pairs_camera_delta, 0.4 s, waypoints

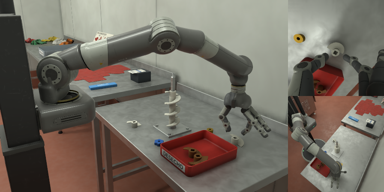R 411 146 1186, 6 95 30, 82 13 -56, 44, tips 0 -35 176, 30 124 157, 0 32 178, -30 125 157. Camera 610, -1 -94 -33

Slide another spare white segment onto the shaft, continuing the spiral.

position x=+1 y=+38 z=+12 rotation rx=+0.0 ry=-0.1 rz=+0.0 grip=+1 thumb thumb_x=+0 thumb_y=+0 thumb_z=+0 index index_x=+0 index_y=+0 index_z=+0 middle middle_x=+0 middle_y=-1 middle_z=+0 ring ring_x=+0 ring_y=+0 ring_z=+0
